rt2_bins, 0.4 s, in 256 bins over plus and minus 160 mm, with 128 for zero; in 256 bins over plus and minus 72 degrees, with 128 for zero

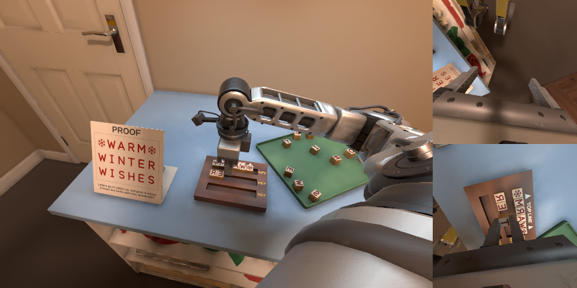R 353 -284 73, 0 0 -100, 66 -75 0, 21. L 283 189 277, 0 0 -100, 0 100 0, 110. Base. Head -37 43. Camera 106 -50 473, 58 -44 -68, -61 -79 0

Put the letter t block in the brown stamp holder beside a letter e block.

0 128 128 124 128 128 128 227 128 128 128 128 128 128 0 128 128 128 128 128
